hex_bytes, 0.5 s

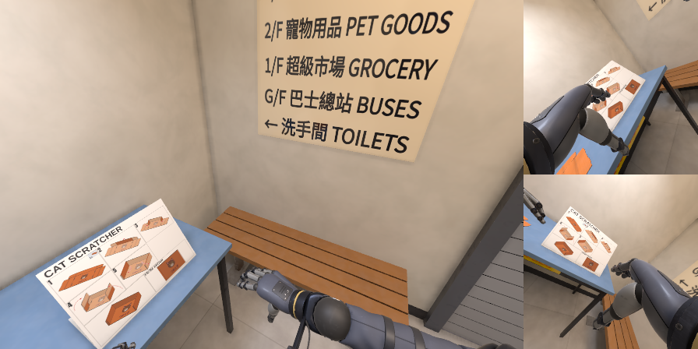R -16 577 348, -39 87 32, -68 -50 54, 96, tips 15 -12 123, 21 106 124, 4 106 125, -13 107 122, -28 104 102. L -296 633 203, -18 83 52, 23 55 -80, 96, tips 15 12 123, 21 -106 124, 4 -106 125, -13 -107 122, -28 -104 102. Base. Head -28 29. Camera 810, 0 49 87, 100 0 0

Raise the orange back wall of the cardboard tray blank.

80E8018048008008000008008008008008008008008008008008008008008008007FA803801800800800000800800800800800800800800800800800800800800800D198C4BE1800800
